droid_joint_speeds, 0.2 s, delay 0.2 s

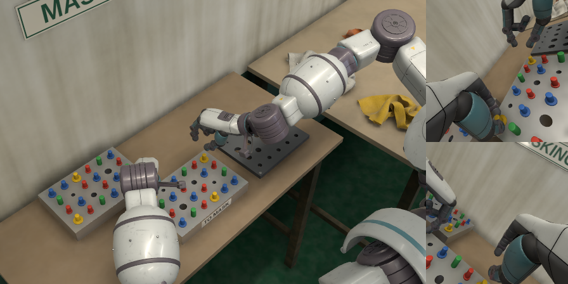R joints 141 15 -104 111 37 -69 95, 743 215 950, 38 14 -92, 86 31 40, 11, tips 21 36 153, 23 80 155, 9 55 93. L joints 75 74 -29 110 83 -64 -1, 715 416 889, 6 -3 -100, -87 48 -6, 1, tips 21 -42 153, 24 -74 155, 9 -54 84. Torso joints 285. Base. Camera -91 840 2031, 54 -43 -72, -61 -79 1

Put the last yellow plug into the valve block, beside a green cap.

[0.00, 0.00, 0.00, 0.00, 0.00, 0.00, 0.00, 0.91, 0.000, 0.000, 0.000, 0.000, 0.000, 0.000, 0.000, 0.000, 0.000, 0.00, 0.00, 0.00, 0.00, 0.00, 0.00, 0.00, 0.94, 0.000, 0.022, 0.000, -0.005, -0.022, 0.000, 0.000, 0.000, 0.016, 0.000, 0.000, 0.000, 0.00]
